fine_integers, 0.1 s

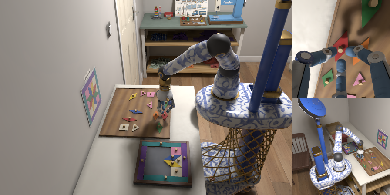R 407 101 861, 1 1 -100, 98 -22 0, 18, tips 0 -17 146, 15 9 147, -15 8 147. Base. Camera 377 1150 1717, 10 -80 -59, -99 -9 -5
40739,10082,86132,-24490,-19663,-125,1849,0,-1705,14639,1523,888,14661,-1481,845,14663,0,0,0

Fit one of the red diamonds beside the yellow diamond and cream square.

40828,9430,85945,-24572,-19679,-41,1808,0,-1646,14637,1502,885,14663,-1530,855,14665,-1,17,2
